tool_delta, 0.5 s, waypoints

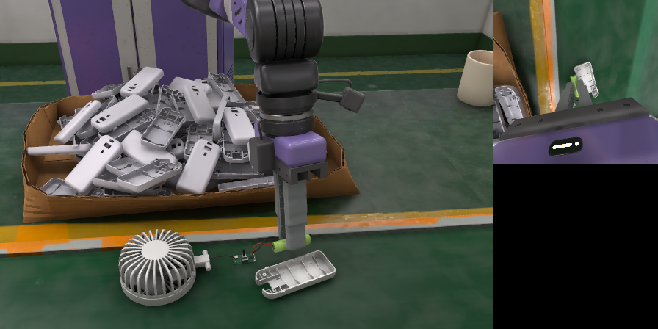R 66 431 457, 9 97 -25, 33 -26 -91, 13. Camera 471, 1 57 82, 100 -2 0

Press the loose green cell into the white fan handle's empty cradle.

R500533503529502491494
